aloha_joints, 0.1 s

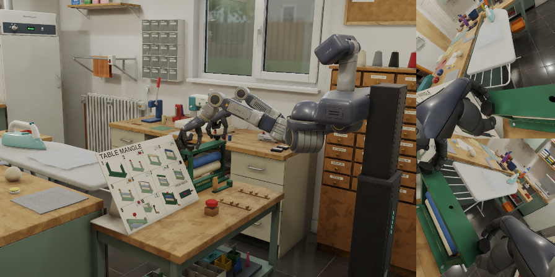R joints 15 73 -32 58 44 -86 -10, 675 -146 211, -1 -1 -100, 88 48 -1, 39, tips 15 20 124, 24 74 125, 6 74 125, -10 40 64, -21 39 57. L joints -48 84 65 67 -82 -75 13, 640 106 212, -1 -1 -100, -88 -48 1, 39, tips 15 -20 124, 24 -74 125, 6 -74 125, -9 -39 64, -22 -40 58. Torso joints 553. Base. Camera -436 1483 644, 57 -79 -22, -81 -59 3
[-0.832, 1.461, 1.129, 1.167, -1.424, -1.307, 0.234, 0.41, 0.015, -0.020, 0.124, 0.024, -0.074, 0.125, 0.006, -0.074, 0.125, -0.009, -0.039, 0.064, -0.022, -0.040, 0.058, 0.267, 1.275, -0.564, 1.009, 0.768, -1.503, -0.180, 0.41, 0.015, 0.020, 0.124, 0.024, 0.074, 0.125, 0.006, 0.074, 0.125, -0.010, 0.040, 0.064, -0.021, 0.039, 0.057, 0.553, 0.000, 0.000, 0.000]

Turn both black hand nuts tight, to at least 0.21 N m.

[-0.776, 1.471, 1.063, 0.942, -1.642, -1.467, 0.793, 0.41, 0.015, -0.020, 0.124, 0.024, -0.074, 0.126, 0.006, -0.074, 0.126, -0.010, -0.040, 0.065, -0.022, -0.040, 0.059, 0.248, 1.360, -0.509, 0.764, 1.000, -1.543, -0.692, 0.41, 0.015, 0.020, 0.124, 0.024, 0.074, 0.125, 0.006, 0.074, 0.125, -0.010, 0.040, 0.065, -0.021, 0.039, 0.059, 0.554, 0.000, 0.000, 0.000]
